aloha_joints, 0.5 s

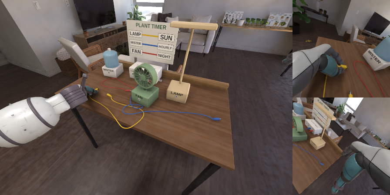R joints 84 80 -9 130 85 -99 42, 536 -397 339, 0 0 -100, 100 0 0, 119, tips 21 -14 152, 30 130 154, 6 130 155. L joints 69 61 -44 115 15 -73 139, 811 374 18, 70 -32 -64, -34 -94 10, 0, tips 21 -54 152, 30 -82 156, 9 -54 93. Torso joints 321. Base. Camera 251 6 478, 75 5 -66, 7 -100 0
[1.199, 1.058, -0.766, 2.008, 0.261, -1.267, 2.429, 0.00, 0.021, -0.054, 0.152, 0.030, -0.082, 0.156, 0.009, -0.054, 0.093, 1.461, 1.393, -0.148, 2.273, 1.483, -1.734, 0.729, 1.00, 0.021, -0.014, 0.152, 0.030, 0.130, 0.154, 0.006, 0.130, 0.155, 0.321, 0.000, 0.000, 0.000]

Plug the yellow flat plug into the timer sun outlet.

[1.198, 1.057, -0.768, 2.006, 0.260, -1.266, 2.428, 0.00, 0.026, -0.076, 0.140, 0.030, -0.078, 0.155, 0.009, -0.054, 0.093, 1.463, 1.392, -0.149, 2.273, 1.482, -1.736, 0.729, 1.00, 0.021, -0.014, 0.152, 0.030, 0.130, 0.154, 0.006, 0.130, 0.155, 0.321, 0.000, 0.000, 0.000]
